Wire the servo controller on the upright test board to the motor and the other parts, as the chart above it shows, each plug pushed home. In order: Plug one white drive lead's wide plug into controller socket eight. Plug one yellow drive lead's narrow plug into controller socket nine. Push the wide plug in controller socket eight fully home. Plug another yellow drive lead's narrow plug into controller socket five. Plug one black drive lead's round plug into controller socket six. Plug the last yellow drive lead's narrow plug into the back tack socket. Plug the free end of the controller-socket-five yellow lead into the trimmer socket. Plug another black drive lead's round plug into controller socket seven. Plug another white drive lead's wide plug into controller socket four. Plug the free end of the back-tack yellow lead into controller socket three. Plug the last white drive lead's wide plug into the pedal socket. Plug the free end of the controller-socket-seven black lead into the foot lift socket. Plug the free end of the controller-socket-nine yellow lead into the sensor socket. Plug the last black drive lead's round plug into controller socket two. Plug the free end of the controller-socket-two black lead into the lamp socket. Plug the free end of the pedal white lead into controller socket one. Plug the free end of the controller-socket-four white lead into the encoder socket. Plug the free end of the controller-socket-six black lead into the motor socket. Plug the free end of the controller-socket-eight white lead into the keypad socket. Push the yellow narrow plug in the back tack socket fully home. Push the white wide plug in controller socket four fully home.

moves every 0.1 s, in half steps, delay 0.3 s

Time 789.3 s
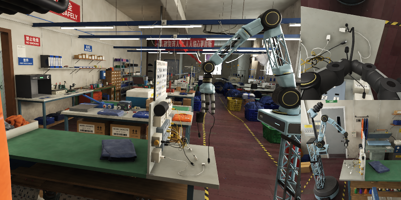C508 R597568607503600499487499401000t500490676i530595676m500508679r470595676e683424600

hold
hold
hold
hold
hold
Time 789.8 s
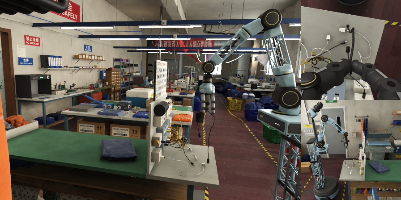C508 R597569607503600499487499401000t500490676i530595676m500508679r470595676e683424600

hold
hold
hold
hold
hold
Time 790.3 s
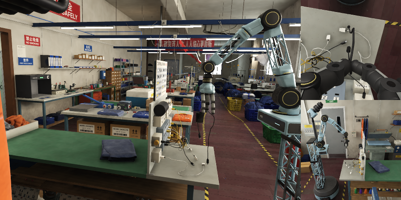C508 R597569607503600499487499401000t500490676i530595676m500508679r470595676e683424600

hold
hold
hold
hold
hold
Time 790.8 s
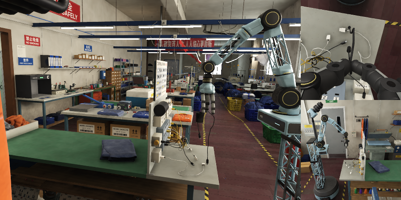C508 R597569607503600499487499401000t500490676i530595676m500508679r470595676e683424600

hold
hold
hold
hold
hold
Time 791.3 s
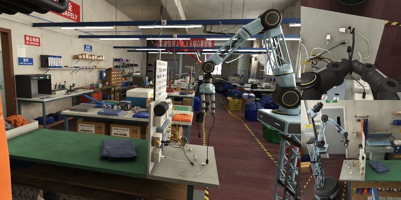C508 R597569607503600499487499401000t500490676i530595676m500508679r470595676e683424600

hold
R501500508
R503500521500502500500
R506502539
R507502551499504498500
R510502559499504498500
R510502563502504499500
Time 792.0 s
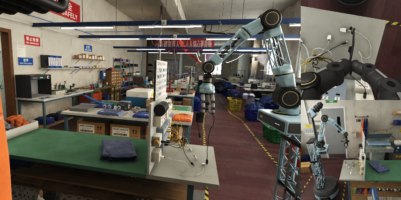C508 R598569610503600499487499401000t500490676i530595676m500508679r470595676e683424601

R511502565502504499500
R510502563502504499500
R510502563502504499500
R510502563500504500500
R511506556499504498500
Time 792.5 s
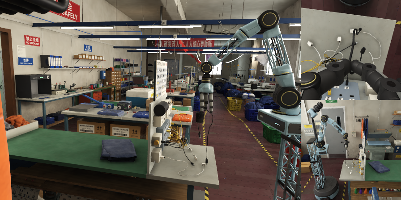C508 R600569626504600499483500401000t500490676i530595676m500508679r470595676e682424605

R510514548501504497500
R510524537501504497500
R509530526501504497500
R513532525501506497500
R516534526
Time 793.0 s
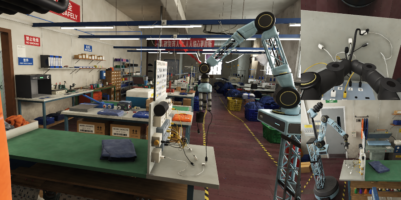C508 R603572641506600499480500402000t500490676i530595676m500508679r470595676e679426610

R519536529500504500500
R522538534499504498500
R522538536499504498500
R525538537501504497500
R527538536501504497500
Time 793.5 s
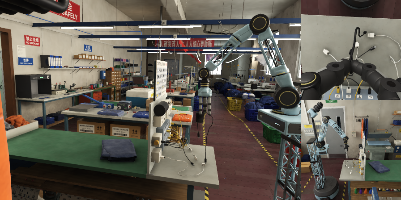C508 R606580647507600498476500403000t500490676i530595676m500508679r470595676e675428614

R527538536499504498500
R523538538500504500500
R519538540500504500500
R512540538501504497500
R503542538501504497500
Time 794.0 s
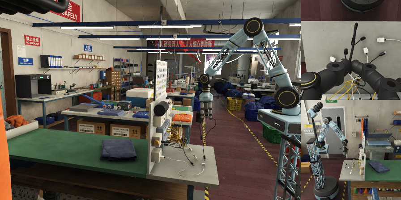C508 R614592658509600497472500404000t500490676i530595676m500508679r470595676e669433623

R495542539499504498500
R489542540500504500500
R489544540500504500500
R489544540502504499500
R489544540501504497500
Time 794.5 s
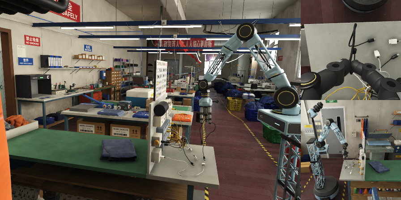C508 R615603669511599496468500405000t500490676i530595676m500508679r470595676e661440632

R488542538
R490542537500502500500e470538531
R493542538500504500500e472538530
R498542536500504500500e477536532
R507542532500504500500
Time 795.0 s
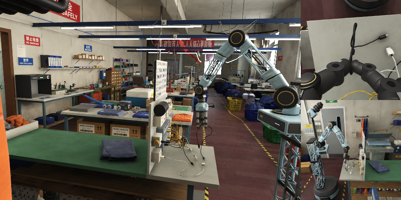C508 R612613678513599496465500406000t500490676i530595676m500508679r470595676e653449640

R517540530500504500500
R523540527499504498500
R525540526
R526540526502502499500
R529540527502504499500
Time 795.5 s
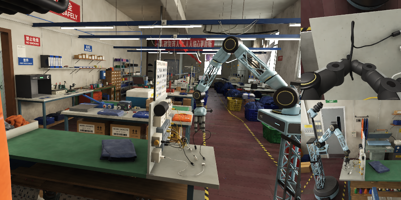C508 R614626688514599494462500408000t500490676i530595676m500508679r470595676e647460651

R528538525499504498500
R526540526499504498500
R526540526499504498500
R525540522500504500500
R520542520500504500500
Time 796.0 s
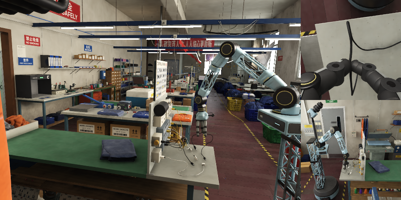C508 R620636694515599493459500409000t500490676i530595676m500508679r470595676e646466657

R518546516
R515546513500504500500
R514546511
R513546510502504499500
R512546508502504499500e487536515
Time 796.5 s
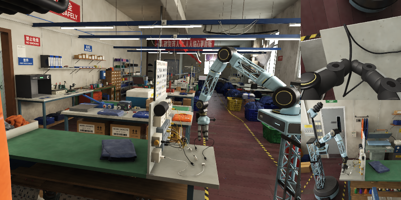C508 R626647700516598492456500410000t500490676i530595676m500508679r470595676e645475666

R510542507e489534516
R508530508501502502500e495524513
R506520504
R503510501
hold
